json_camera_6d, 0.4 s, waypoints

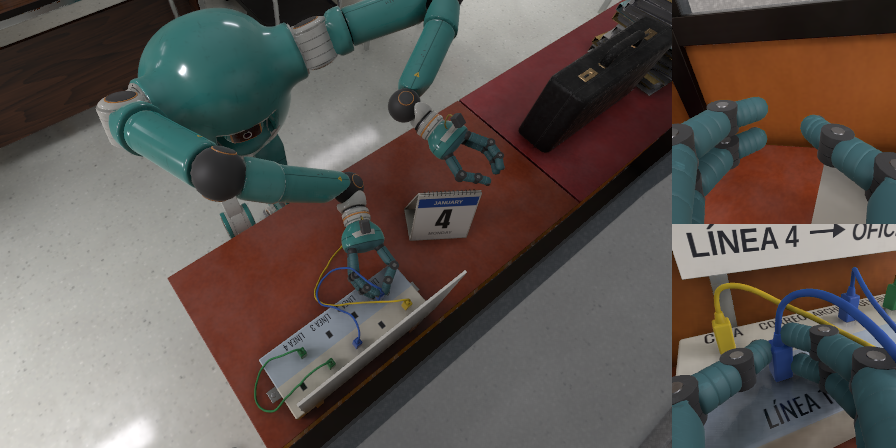R 85 134 807, 25 92 -32, -97 21 -15, 7, tips 0 -15 144, 12 6 146, -12 11 145. L 324 -108 835, 74 65 -17, -67 71 -22, 22, tips 0 20 145, 12 -19 146, -12 -19 147. Base. Camera 844, 2 -46 -89
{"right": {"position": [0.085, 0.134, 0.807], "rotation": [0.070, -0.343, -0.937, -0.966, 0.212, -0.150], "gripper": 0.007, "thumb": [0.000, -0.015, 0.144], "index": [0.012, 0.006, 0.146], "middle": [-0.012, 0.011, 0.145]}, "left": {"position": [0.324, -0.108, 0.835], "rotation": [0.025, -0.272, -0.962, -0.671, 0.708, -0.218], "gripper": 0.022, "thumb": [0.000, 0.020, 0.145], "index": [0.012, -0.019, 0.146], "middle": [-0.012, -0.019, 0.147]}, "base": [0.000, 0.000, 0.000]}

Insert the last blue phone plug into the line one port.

{"right": {"position": [0.084, 0.134, 0.807], "rotation": [0.076, -0.337, -0.938, -0.965, 0.212, -0.154], "gripper": 0.024, "thumb": [0.000, -0.020, 0.145], "index": [0.012, 0.020, 0.146], "middle": [-0.012, 0.020, 0.147]}, "left": {"position": [0.324, -0.108, 0.834], "rotation": [0.025, -0.272, -0.962, -0.671, 0.708, -0.218], "gripper": 0.022, "thumb": [0.000, 0.021, 0.145], "index": [0.012, -0.019, 0.146], "middle": [-0.012, -0.020, 0.147]}, "base": [0.000, 0.000, 0.000]}
